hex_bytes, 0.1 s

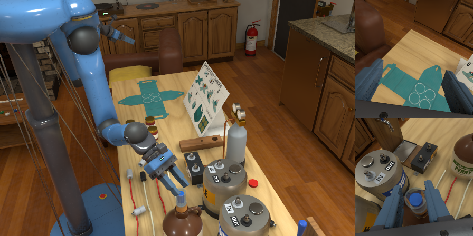R -26 740 704, 61 64 -48, -62 0 -79, 35. L -331 657 1855, 65 57 50, 60 0 -80, 94. Base. Camera 1051, -3 56 83, 100 5 0

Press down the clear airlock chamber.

7CF7E87887FC7E47FBA09800800800800800800000800800800
